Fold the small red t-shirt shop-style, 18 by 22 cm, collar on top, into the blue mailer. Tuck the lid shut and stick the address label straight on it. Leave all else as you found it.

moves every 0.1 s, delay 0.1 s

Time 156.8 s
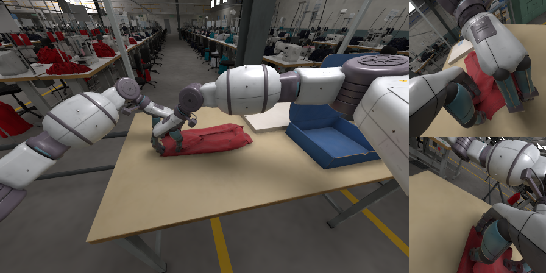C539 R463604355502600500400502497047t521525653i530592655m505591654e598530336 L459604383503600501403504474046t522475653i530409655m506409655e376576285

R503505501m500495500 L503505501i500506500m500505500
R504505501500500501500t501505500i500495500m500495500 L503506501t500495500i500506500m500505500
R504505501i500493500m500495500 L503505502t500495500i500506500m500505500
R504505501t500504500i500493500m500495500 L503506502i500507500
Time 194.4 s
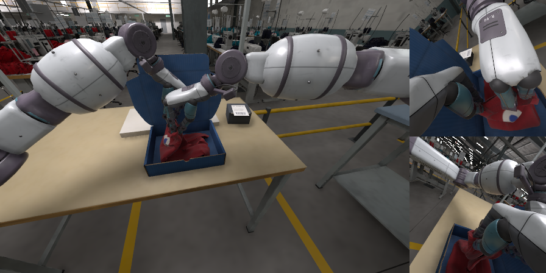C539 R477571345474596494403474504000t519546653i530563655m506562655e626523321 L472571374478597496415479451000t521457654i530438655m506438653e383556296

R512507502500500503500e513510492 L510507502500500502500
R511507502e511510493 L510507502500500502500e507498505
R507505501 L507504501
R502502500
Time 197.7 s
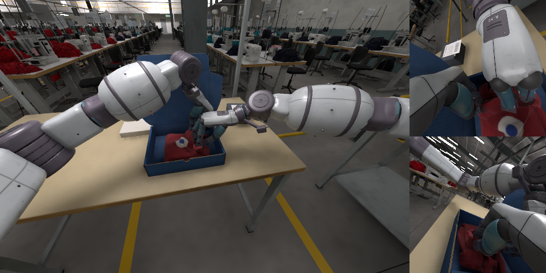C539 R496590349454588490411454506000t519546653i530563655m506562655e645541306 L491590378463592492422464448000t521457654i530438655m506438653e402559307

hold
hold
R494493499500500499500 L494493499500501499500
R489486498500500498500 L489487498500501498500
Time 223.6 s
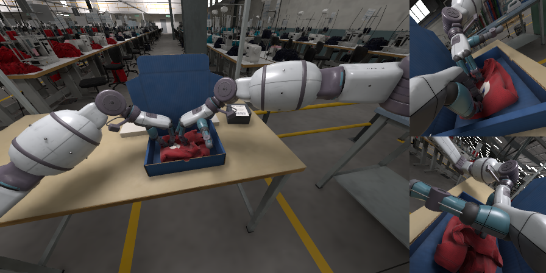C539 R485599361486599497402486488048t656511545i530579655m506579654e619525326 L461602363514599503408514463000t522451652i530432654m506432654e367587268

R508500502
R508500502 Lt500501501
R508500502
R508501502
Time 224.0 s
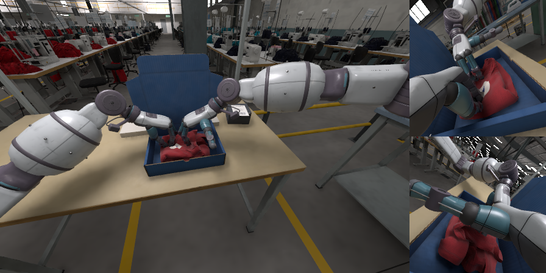C539 R488599362486599497402485488048t656511545i530579655m506579654e621526324 L461602363514599503408514463000t522452653i530432654m506432654e367587268

R508500502
R508500502
R508500502
R508500502 Lm500500501
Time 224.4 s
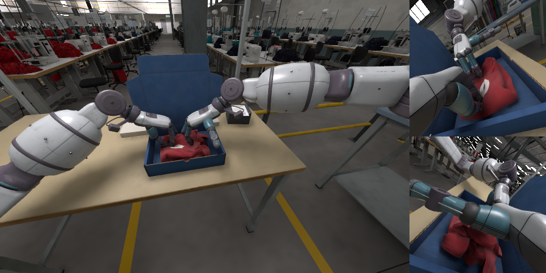C539 R492599363486599497402485488048t656511545i530579655m506579654e624527323 L461602363514599503408514463000t522451653i530432654m506432654e367587268

R508500502
R508500502
R508501502
R509501502
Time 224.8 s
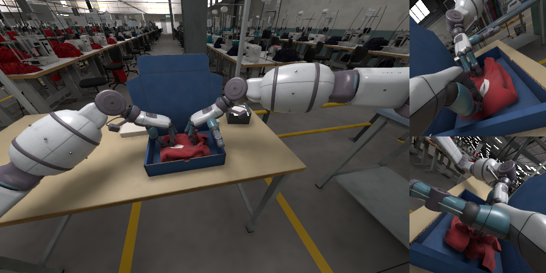C539 R495599363486599497402485488048t656511545i530579655m506579654e626527321 L461602363514599503408514463000t522451653i530432654m506432654e367587268

R509500502
R508499502
R507499502
R508500502
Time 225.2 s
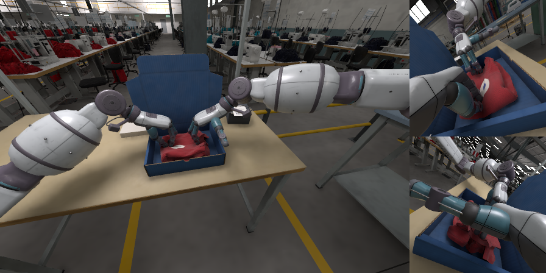C539 R498599364486599497402485488048t656511545i530580655m506579654e628528320 L461602363514599503408514463000t522451653i530432654m506432654e367587268

R508500502500500499500
R508500502
R508500502
R509500502
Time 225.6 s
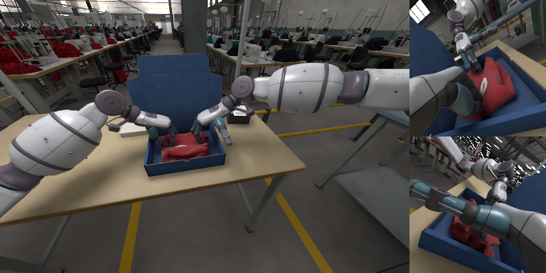C539 R502599365486599497402486488050t656511545i530582656m506579654e630528319 L461602363514599503408514463000t522451653i530431654m506432654e367587268

R509500502
R509499502
R509500502
R509500502
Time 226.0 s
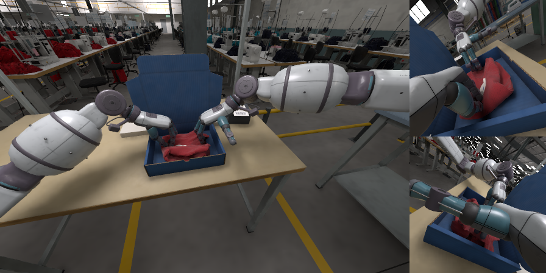C539 R505599366486599497402486488049t656511545i530582655m506579654e632528317 L461602363514599503408514463000t522451653i530430654m506432654e367587268

R508500501
R507499501
R505494501
R503489500e505500496
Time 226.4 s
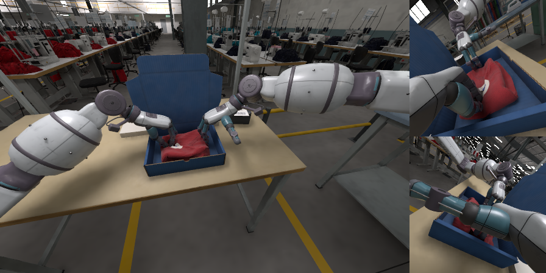C539 R508598366486599497402486488048t656511545i530579655m506579654e634528315 L461602363514599503408514463000t522451653i530430654m506432654e367587268

R502485499
R501485498
R501483498
R501484498
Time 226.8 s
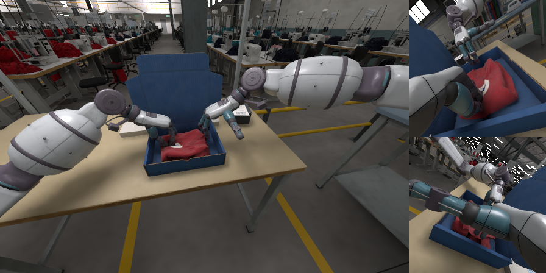C539 R509591365486599497402486488048t656511545i530579655m506579654e635527314 L461601363514599503408514463000t522451653i530430654m506432654e367587268

R501485499
R501486499
R501490499
hold
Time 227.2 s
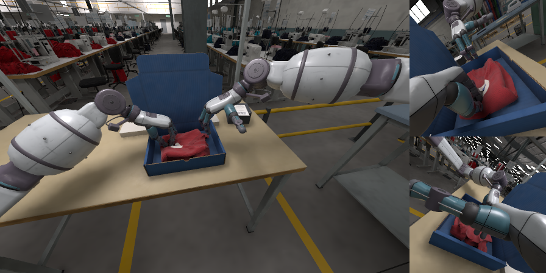C539 R510585365486599497402486488048t656511545i530579655m506579654e636524313 L461601363514599503408514463000t522451653i530430654m506432654e367587268

hold
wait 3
R499500501
hold
hold
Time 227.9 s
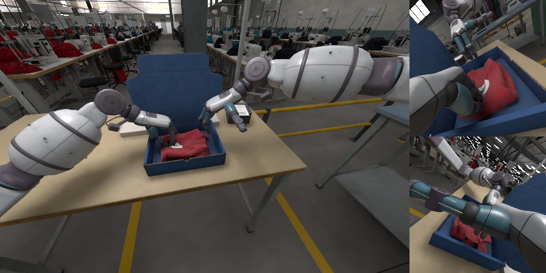C539 R510585365487599497402486488048t656511545i530579655m506579654e636524313 L461601363514599503408514463000t522451653i530430654m506432654e367587268

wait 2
R497501492
R494502483
R492502478
R492502479
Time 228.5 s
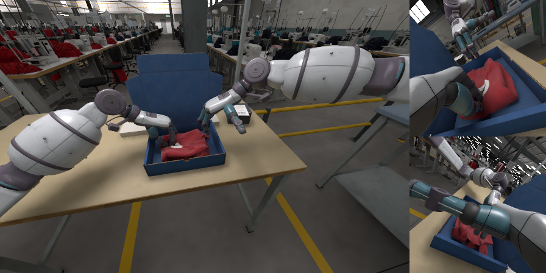C539 R509585361487599497402486488048t656511545i530579655m506579654e637523312 L461601363514599503408514463000t522451653i530430654m506432654e367587268

R492502480
R493502480
R495506487
R498510495
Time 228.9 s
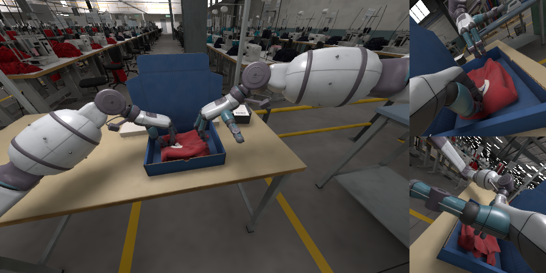C539 R506586353487599497402487488048t656511545i530579655m506579654e638522311 L461601363514599503408514463000t522451653i530430654m506432654e367587268

R500512500
R500512501
R500512500
R500512500
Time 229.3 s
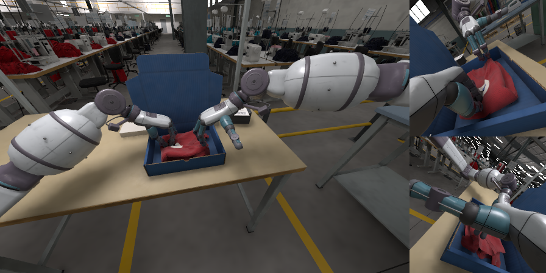C539 R505590351487599497402486488048t656511545i530579655m506579654e638523311 L461601363514599503408514463000t522451653i530430654m506432654e367587268

R500512500
R500512500
R500512500
R500512500
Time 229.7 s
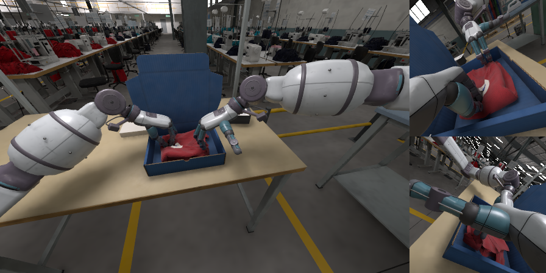C539 R505595351487599497402486488048t656511545i530579655m506579654e638525312 L461601363514599503408514463000t522451653i530430654m506432654e367587268

R500512500
R500510500
R499501500
R498491500
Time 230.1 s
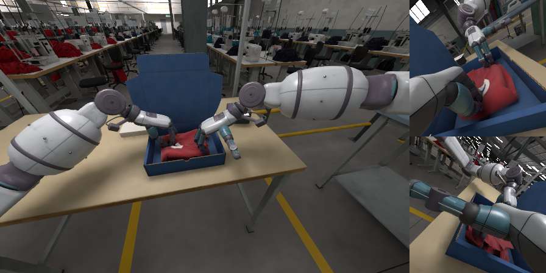C539 R505600351487599497402486488048t656511545i530579655m506579654e638527312 L461601363514599503408514463000t522451653i530430654m506432654e367587268

R497486500 L499502500
R498485499
R498485499e502499499
R497486499e500500500 L500503500
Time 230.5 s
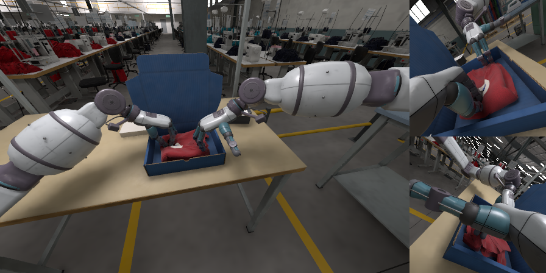C539 R505595351486599497402486488048t656511545i530579655m506579654e638524312 L461601363514599503408514463000t522451653i530430654m506432655e367587268

R491491499e495497504
R484496497e490495508
R480498496e487493510
R479498496 L499503500
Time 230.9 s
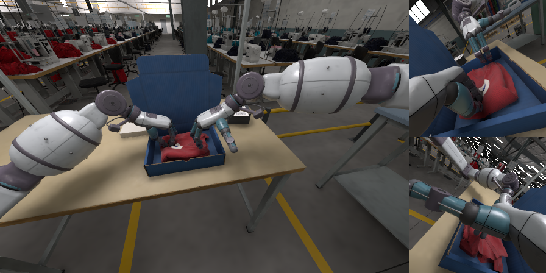C539 R501591350487599497402486488048t656511545i530579655m506579654e635524314 L461602363514599503408514463000t522452653i530431654m506432654e367587268

R480498496500500501500
R480499496
R480498496
R481498496
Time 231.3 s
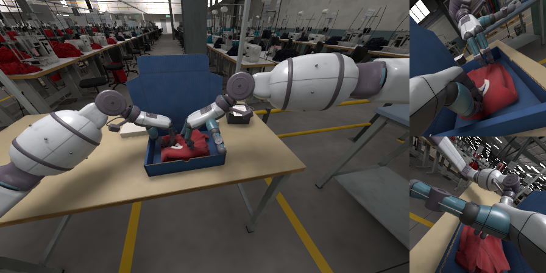C539 R493591348486599497402486488048t656511545i530579655m506579654e630522318 L461602363514599503408514463000t522452653i530431654m506432654e367587268

R488503497
R496508499
R501512500
R501512500
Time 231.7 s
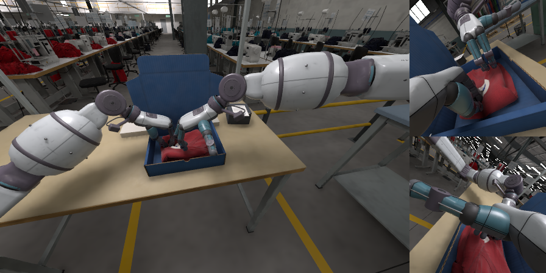C539 R488592347486599497402486488048t656511545i530579655m506579654e626521320 L461602363514599503408514463000t522452653i530431654m506432655e367587268

R500512500
R500511500
R500511500
R500511499
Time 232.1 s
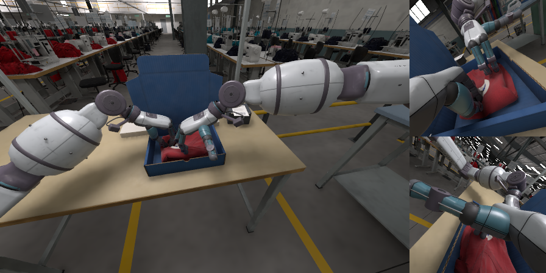C539 R488597346486599497402486488048t656511545i530579655m506579654e626523321 L461602363514599503408514463000t522452653i530431654m506432655e367587268

R500511500
R500509500
R500498501
R501486501
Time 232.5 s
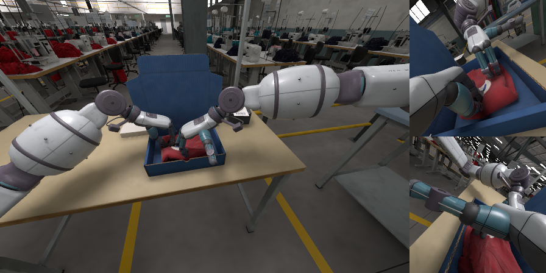C539 R488601346486599497402486488048t656511545i530579655m506579654e626524321 L461602363514599503408514463000t522452653i530431654m506432655e367587268

R501478501
R501477500
R501478501
R501479501
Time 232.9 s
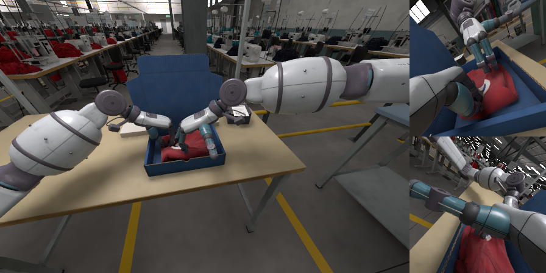C539 R488593346486599497402486488048t656511545i530579655m506579654e626521320 L461602363514599503408514463000t522452653i530431654m506432654e367587268

R501478502
R501479501
R501487501
R500495501
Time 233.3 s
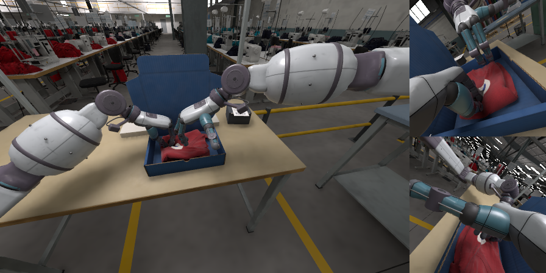C539 R489584347486599497402486488048t656511545i530579655m506579654e627517319 L461602363514599503408514463000t522452653i530431654m506432654e367587268

hold
hold
R503495500t495494521i500520500m500520501 L499497500
R506488500t475485559i500529500m500528500 L499490499t499503500i500498500m500498500
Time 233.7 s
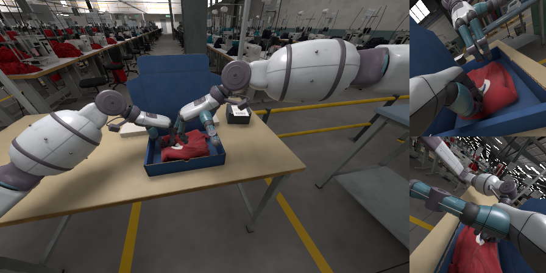C539 R489583347486599497402486488048t656511545i530579655m506579654e627517319 L461602363514599503408514463000t522452653i530431654m506432654e367587268

R508484501t444484584m500524500 L500485499t499507500i500494500m500493500
R508485500t410494580m500513499 L500483498t500510500i500492500m500491500
R509485500t395510552 L500484499t500508500i500493500m500492500
R510485501t424513523 L499484499500499500500
